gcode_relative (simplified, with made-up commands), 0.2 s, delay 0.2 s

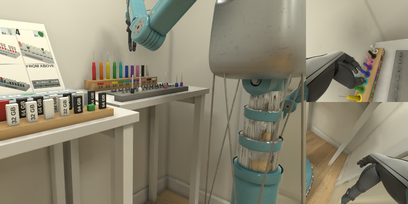R 151 -290 570, 1 0 -100, 100 1 1, 96, tips 15 -12 123, 21 106 124, 4 106 125. L 570 181 992, 3 -1 -100, -93 36 -3, 22, tips 15 -29 124, 24 -65 126, 6 -65 126. Base. Camera -417 802 962, 78 -59 -19, -60 -80 2

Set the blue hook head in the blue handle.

T2 G91 G1 X-35.8 Y-23.2 Z-12.0 A0.0 B0.2 C-2.1 S21.6
